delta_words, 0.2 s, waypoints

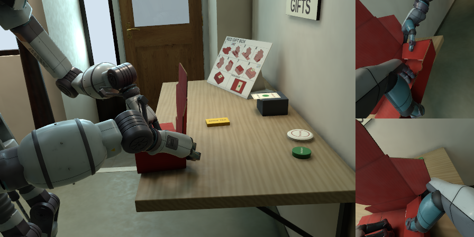R -44 452 904, -13 59 80, 96 28 -5, 68, tips 25 20 153, 29 105 155, 6 110 154. L -158 489 1048, -8 99 6, -80 -10 60, 84, tips 22 -8 153, 30 -118 153, 6 -108 154. Base. Camera 517, -2 36 93, 100 7 0

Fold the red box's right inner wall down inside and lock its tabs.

R right 3 down 2 near 1 tipnear 1 close 22t498513498i500493499m500487499 L right 2 down 3 tipaway 1 tipleft 1 open 14t500500500i500489499m500486502 B500500500
